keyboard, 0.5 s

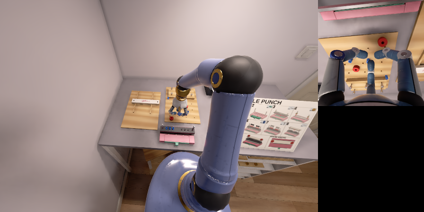R 121 642 449, -1 100 -1, -78 0 63, 18, tips 0 -17 133, 15 9 132, -14 8 133. Base. Head 5 52. Camera 704, 0 78 62, 100 0 0

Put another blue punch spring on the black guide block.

> d17 f8 w49 e15
